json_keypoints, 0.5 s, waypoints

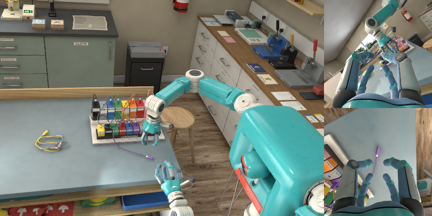R 425 -391 112, 0 0 -100, 91 42 0, 38, tips 0 -25 123, 26 0 123, 0 26 123, -26 0 123. L 419 -151 184, 8 -96 25, -100 -8 0, 31, tips 0 22 124, 22 0 123, 0 -22 123, -22 0 123. Base. Camera 774 746 1123, -26 -78 -56, -96 24 12
{"right": {"points": [424.7, -390.9, 231.5, 398.8, -403.8, 111.5, 451.7, -379.2, 111.6], "thumb": [0.0, -25.4, 123.4], "index": [25.5, 0.0, 123.1], "middle": [0.0, 26.3, 122.8], "ring": [-25.7, 0.0, 123.3]}, "left": {"points": [409.8, -35.3, 153.3, 394.0, -153.1, 183.7, 444.8, -148.9, 183.6], "thumb": [0.0, 22.1, 123.5], "index": [21.6, 0.0, 123.3], "middle": [0.0, -22.3, 123.0], "ring": [-21.6, 0.0, 123.1]}, "base": [0.0, 0.0, 0.000]}

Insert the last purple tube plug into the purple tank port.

{"right": {"points": [427.2, -389.5, 131.6, 405.3, -405.9, 11.2, 462.3, -394.1, 13.3], "thumb": [0.0, -25.5, 123.4], "index": [25.6, 0.0, 123.0], "middle": [0.0, 26.5, 122.9], "ring": [-26.2, 0.0, 123.3]}, "left": {"points": [409.6, -35.4, 153.4, 393.9, -153.2, 183.7, 444.6, -148.9, 183.7], "thumb": [0.0, 21.6, 123.1], "index": [21.4, 0.0, 123.4], "middle": [0.0, -22.4, 123.0], "ring": [-21.9, 0.0, 123.2]}, "base": [-0.2, 0.0, -0.001]}
